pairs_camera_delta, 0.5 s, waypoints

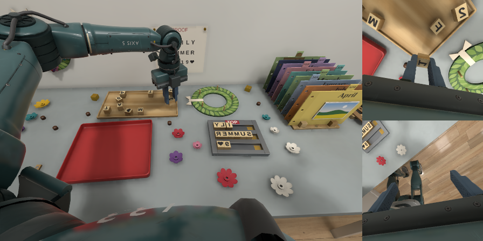R 355 7 139, 0 70 71, 93 26 -25, 110. L -38 -80 599, -1 70 72, 87 -35 35, 23. Base. Head 21 46. Camera 1239, 0 -70 -71

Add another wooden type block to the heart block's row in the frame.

R: position x=+0 y=+0 z=+0 | L: position x=+113 y=+68 z=-66 rotation rx=-0.3 ry=-22.1 rz=-23.0 grip=-6 | base forward=+0 left=+0 turn_left=+0.0 | head pan=-0.1 tilt=-0.1
